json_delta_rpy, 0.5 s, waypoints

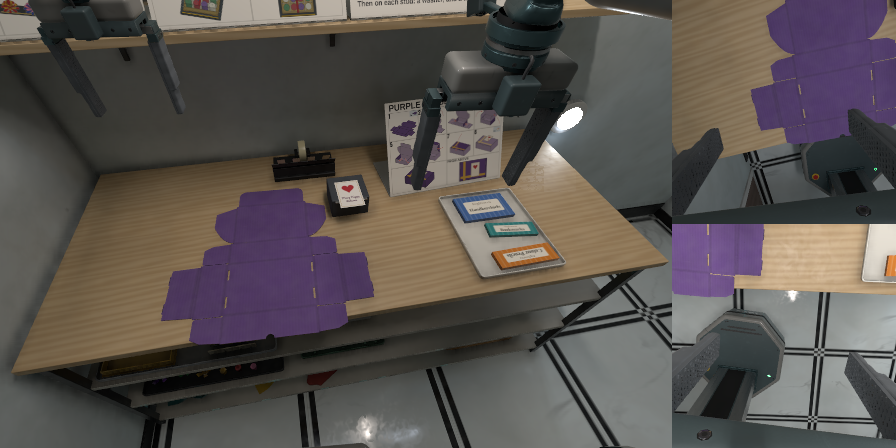R 475 -217 1268, 0 0 -100, 0 -100 0, 128. L 683 304 1283, 0 0 -100, 0 -100 0, 128. Base. Camera 134 -5 1576, 65 -5 -76, -7 -100 0

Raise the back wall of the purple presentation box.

{"right": {"position": {"x": 0.1, "y": 0.7, "z": 0.6}, "rotation": {"roll": -0.3, "pitch": 0.1, "yaw": 0.0}}, "left": {"position": {"x": 0.7, "y": 10.0, "z": -50.0}, "rotation": {"roll": -0.3, "pitch": 0.1, "yaw": 0.0}, "grip": 0.69}, "base": {"forward": -0.2, "left": -0.6, "turn_left": 0.0}}
